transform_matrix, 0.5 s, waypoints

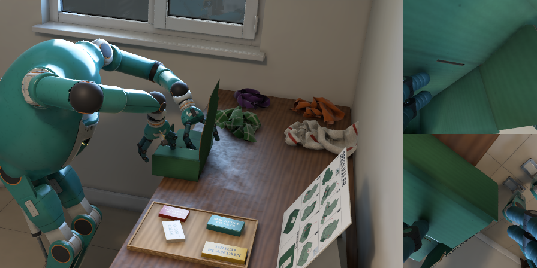R 425 -88 903, -3 38 -93, -76 -61 -22, 87, tips 0 -55 145, 12 49 147, -12 50 146. L 543 137 858, 59 -46 -66, 75 61 24, 87, tips 0 52 145, 12 -52 146, -12 -52 147. Base. Camera 914 -1797 1787, -18 89 -41, 97 23 7
right matrix: 0.649 -0.760 -0.033 0.425 -0.696 -0.611 0.376 -0.088 -0.306 -0.221 -0.926 0.903; gripper: 0.087; thumb: 0.000 -0.055 0.145; index: 0.012 0.049 0.147; middle: -0.012 0.050 0.146
left matrix: -0.294 0.753 0.589 0.543 0.640 0.612 -0.464 0.137 -0.710 0.240 -0.662 0.858; gripper: 0.087; thumb: 0.000 0.052 0.145; index: 0.012 -0.052 0.146; middle: -0.012 -0.052 0.147
base: 0.000 0.000 0.000

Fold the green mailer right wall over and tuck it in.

right matrix: 0.859 -0.510 0.038 0.435 -0.504 -0.832 0.232 -0.099 -0.086 -0.218 -0.972 0.901; gripper: 0.081; thumb: 0.000 -0.048 0.146; index: 0.012 0.050 0.147
left matrix: -0.297 0.752 0.589 0.541 0.659 0.608 -0.444 0.138 -0.691 0.256 -0.676 0.843; gripper: 0.098; thumb: 0.000 0.053 0.146; index: 0.012 -0.072 0.143
